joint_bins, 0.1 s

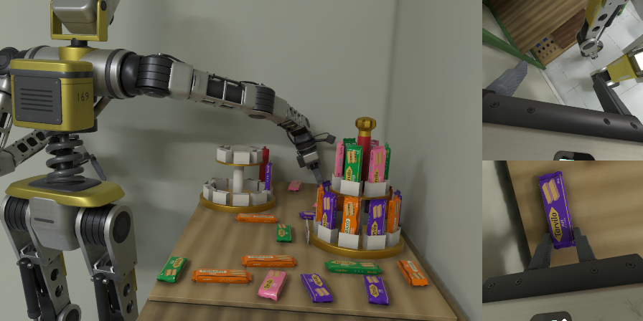R joints 73 48 -93 40 -111 63 77, 544 -571 879, 11 -41 -91, -97 -26 0, 35. L joints -25 7 1 134 48 -104 71, 211 112 862, -5 -62 -78, -82 47 -32, 110. Torso joints 474. Base. Camera -1111 -849 1292, 93 32 -20, 33 -94 4

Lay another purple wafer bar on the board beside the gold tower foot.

134 132 122 135 130 131 131 76 128 128 128 128 128 128 128 255 128 128 128 128
